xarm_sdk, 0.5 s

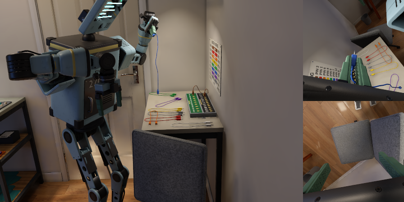R 377 -264 247, 0 0 -100, 1 100 0, 110. L 180 446 492, 55 -67 -50, -66 3 -75, 11. Base. Camera 1125 -1091 637, -51 80 -32, 85 52 -6
right.set_servo_cartesian([376.8, -264.1, 247.0, 179.9, 0.1, 179.5])
right.set_gripper_position(850)
left.set_servo_cartesian([180.0, 445.5, 492.3, -123.6, -25.1, -125.0])
left.set_gripper_position(83)
base.move(0.0, 0.0, 0.0)

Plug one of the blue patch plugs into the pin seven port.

right.set_servo_cartesian([376.9, -264.0, 246.8, 179.9, 0.1, 179.5])
left.set_servo_cartesian([179.9, 445.5, 492.3, -123.6, -25.1, -125.0])
left.set_gripper_position(0)
